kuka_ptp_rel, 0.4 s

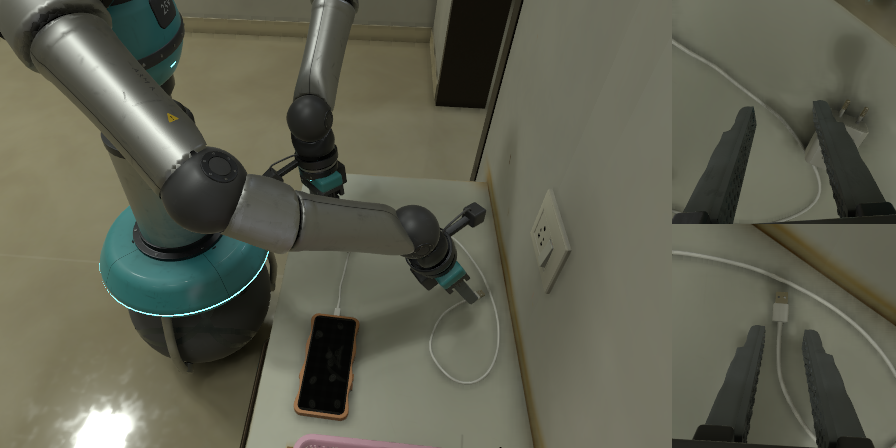R joints 56 37 -84 60 -102 32 -9, 561 -188 54, 46 28 -84, 52 -85 0, 29. L joints 83 -2 -129 91 -112 48 -35, 331 -89 60, 14 -10 -98, -60 78 -17, 44. Torso joints 14. Camera 399 -701 714, -7 69 -72, 100 10 0

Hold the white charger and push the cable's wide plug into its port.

R: PTP_REL {A1 -0.09, A2 -0.82, A3 0.36, A4 -1.41, A5 1.20, A6 -0.08, A7 -1.88}
R: GRIP(26.0)
L: PTP_REL {A1 -0.33, A2 2.20, A3 -0.36, A4 5.39, A5 -5.04, A6 7.34, A7 -9.77}
L: GRIP(50.0)
